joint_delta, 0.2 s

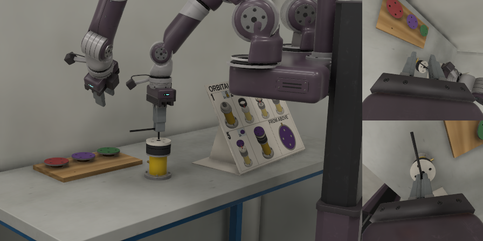R joints -29 23 81 37 -1 38 158, 415 7 1014, 1 -1 -100, 79 -61 1, 4. L joints 16 43 19 98 81 45 89, 510 154 1120, 33 -63 -70, -17 -77 62, 34. Torso joints 934. Base. Camera -427 1549 1423, 44 -87 -22, -89 -45 3

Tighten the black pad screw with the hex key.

R502499511485503505232496 L500506492504502500498500 T501 B500500500
